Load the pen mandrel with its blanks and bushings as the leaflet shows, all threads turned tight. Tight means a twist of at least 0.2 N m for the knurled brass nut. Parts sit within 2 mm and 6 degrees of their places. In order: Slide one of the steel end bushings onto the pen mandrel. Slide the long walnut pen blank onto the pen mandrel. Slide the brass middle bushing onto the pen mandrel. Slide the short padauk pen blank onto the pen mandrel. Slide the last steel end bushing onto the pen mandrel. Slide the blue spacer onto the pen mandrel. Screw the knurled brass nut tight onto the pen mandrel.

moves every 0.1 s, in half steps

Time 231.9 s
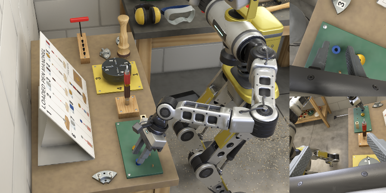C541 R495689607537554424408511463110e508708690 L499777485458589483463500593034e593724480

L500532500
L500514500
hold
hold
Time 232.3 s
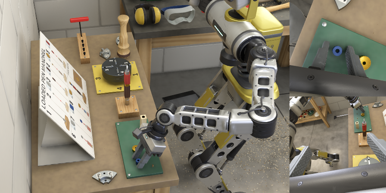C541 R495689607537554424408511463110e508708690 L499781485458589483463500593034e593724480

L500500500500500500466
hold
hold
hold
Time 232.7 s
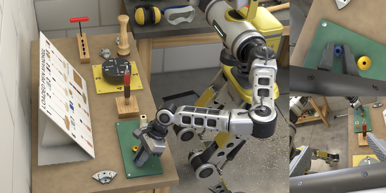C541 R495689607537554424408511463110e508708690 L499781485458589483463500593016e593724480

L500496500
L500482500
L500464500
L499440502
